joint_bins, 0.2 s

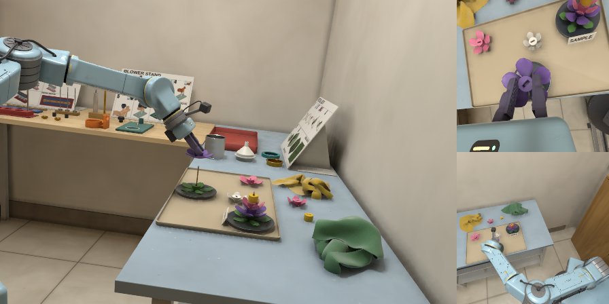R joints -49 69 -76 82 -123 -50 48, 717 34 137, 41 -53 -74, -80 -61 0, 24. Torso joints 475. Base. Camera -18 -666 389, 76 61 -24, 65 -75 12

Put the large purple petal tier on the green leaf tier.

133 140 120 108 126 94 179 65 128 128 128 128
